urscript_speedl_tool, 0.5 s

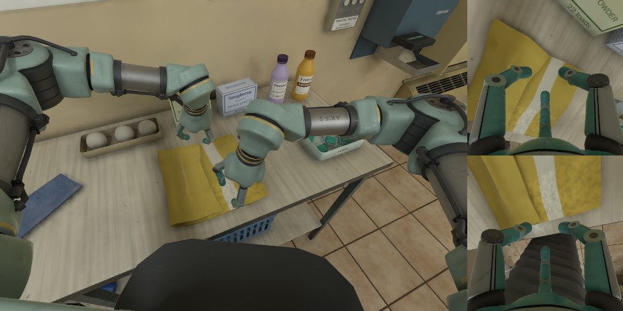R 2 476 284, -21 98 6, 87 21 -44, 50, tips 0 -33 146, 29 17 147, -29 17 146. L -117 477 487, -13 94 32, 15 -30 94, 50, tips 0 33 146, 29 -16 147, -28 -16 146. Base. Head 5 50. Camera 1451, 0 77 64, 100 0 0

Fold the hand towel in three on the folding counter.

speedl(in_tool([-0.025, -0.032, 0.025, -0.01, 0.09, 0.56]), a=5) # right
rq_move(172) # right
set_thumb([0.000, 0.003, 0.002]) # right
set_index([-0.002, -0.001, -0.002]) # right
set_middle([0.002, -0.002, -0.002]) # right
speedl(in_tool([0.029, -0.018, 0.018, 0.03, -0.09, 0.25]), a=5) # left
rq_move(173) # left
set_thumb([0.000, -0.002, 0.000]) # left
set_index([-0.001, 0.001, -0.001]) # left
set_middle([0.001, 0.001, -0.002]) # left
set_base([0.000, 0.000, 0.000])
set_head([0.00, 0.00])
